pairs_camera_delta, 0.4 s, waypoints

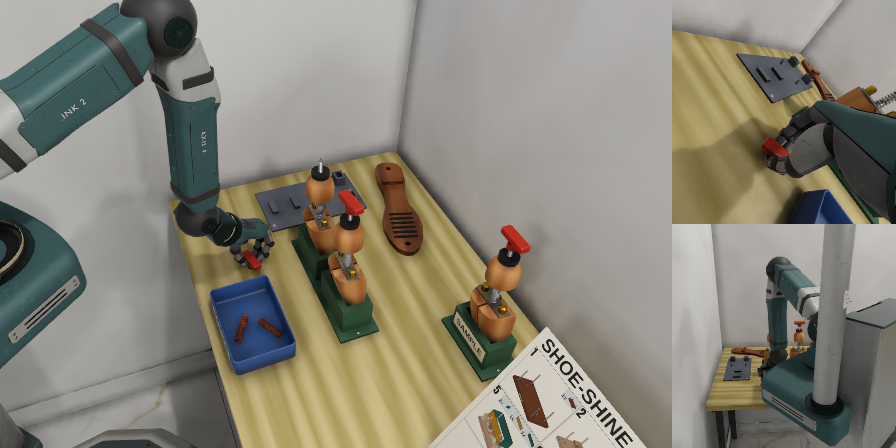R -182 71 1217, -6 70 71, 75 -44 50, 18, tips 15 29 125, 21 62 126, 4 61 126. Base. Camera 1687, 4 -72 -69

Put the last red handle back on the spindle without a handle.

position x=+0 y=-7 z=-7 rotation rx=+0.0 ry=-0.1 rz=+0.0 grip=-17 thumb thumb_x=+1 thumb_y=+12 thumb_z=-4 index index_x=-1 index_y=-7 index_z=-2 middle middle_x=+1 middle_y=-5 middle_z=-2 | base forward=+0 left=+0 turn_left=+0.0
